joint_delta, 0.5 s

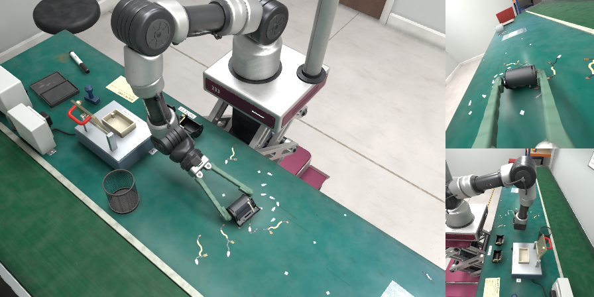R joints 8 63 6 124 87 60 2, 402 227 27, -4 92 -40, 99 -3 -15, 76. Torso joints 168. Camera 883 546 982, -49 -38 -78, -64 77 2

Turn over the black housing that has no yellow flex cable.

R508497479501481515503489 T499
